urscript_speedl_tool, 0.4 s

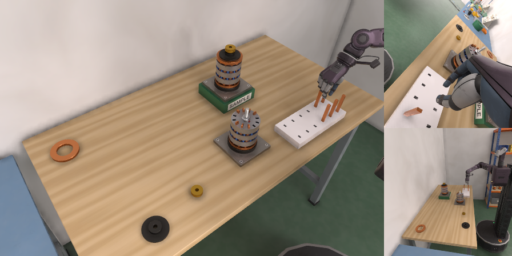R 474 718 856, -1 100 -1, -83 -1 -56, 8, tips 13 25 105, 13 54 105, 5 36 62, -8 34 56, -18 33 50. Base. Camera 891, 0 72 69, 100 0 0

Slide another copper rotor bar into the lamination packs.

speedl(in_tool([0.011, -0.053, 0.109, 0.01, -0.01, -0.08]), a=5)
rq_move(231)
set_thumb([0.000, 0.000, 0.000])
set_index([0.000, 0.000, 0.000])
set_middle([0.000, 0.000, 0.000])
set_ring([0.000, 0.000, 0.000])
set_little([0.000, 0.000, 0.000])
set_base([0.000, 0.000, 0.000])
